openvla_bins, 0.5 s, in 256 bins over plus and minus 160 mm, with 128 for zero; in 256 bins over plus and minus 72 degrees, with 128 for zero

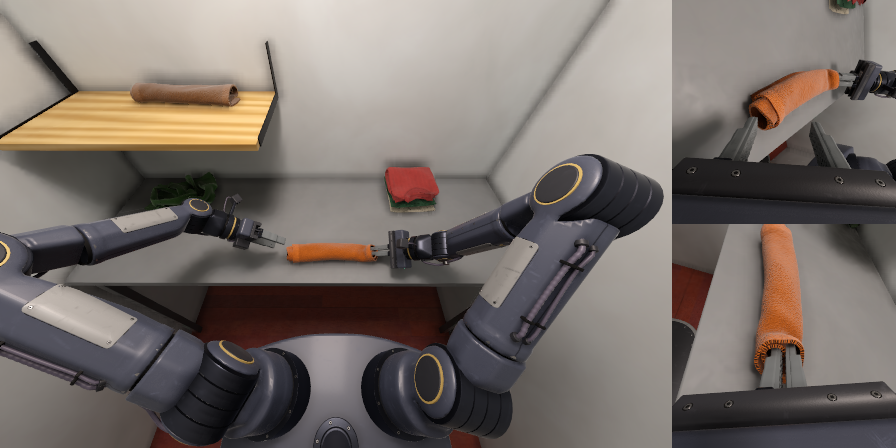R 119 89 734, -76 14 63, -2 -98 19, 4. L -182 56 679, 77 34 54, 63 -22 -75, 61. Base. Head 0 52. Camera 1468, 0 -61 -79

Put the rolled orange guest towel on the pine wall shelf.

128 128 128 128 128 128 0 156 134 126 198 132 197 165 128 128 128 128 128
